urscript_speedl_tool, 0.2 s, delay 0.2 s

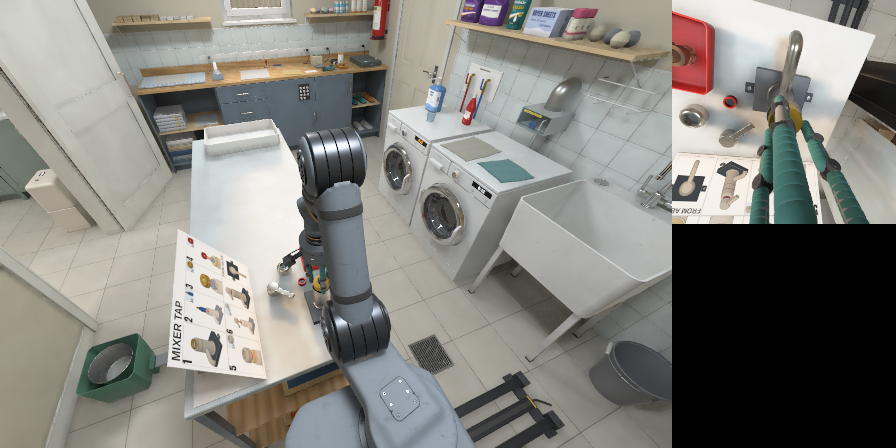R -46 694 477, 0 100 0, 96 0 -27, 48. Base. Camera 1696, 0 69 73, 100 0 0

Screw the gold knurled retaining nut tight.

speedl(in_tool([0.000, 0.000, 0.000, 0.01, 0.00, 1.96]), a=5)
rq_move(177)
set_base([0.000, 0.000, 0.00])
